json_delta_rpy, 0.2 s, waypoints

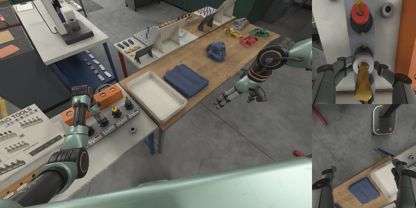R 394 -396 420, 0 0 -100, 0 100 0, 126, tips 0 -75 146, 12 74 147, -12 74 147. L 567 267 168, 0 0 -100, 91 42 0, 42, tips 0 30 145, 12 -30 146, -12 -29 146. Base. Camera 125 -12 875, 56 -9 -82, -16 -99 0

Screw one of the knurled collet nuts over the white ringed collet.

{"right": {"position": {"x": 0.5, "y": -0.1, "z": -0.1}, "index": {"index_x": 0.0, "index_y": -0.1, "index_z": 0.0}, "middle": {"middle_x": 0.0, "middle_y": -0.1, "middle_z": 0.0}}, "left": {"position": {"x": -0.1, "y": 0.0, "z": -1.6}, "rotation": {"roll": 0.0, "pitch": 0.1, "yaw": -12.5}, "grip": 0.40, "thumb": {"thumb_x": 0.0, "thumb_y": 3.8, "thumb_z": 0.2}, "index": {"index_x": 0.0, "index_y": -3.6, "index_z": 0.0}, "middle": {"middle_x": 0.0, "middle_y": -3.6, "middle_z": 0.0}}, "base": {"forward": -0.3, "left": 0.5, "turn_left": 0.0}}
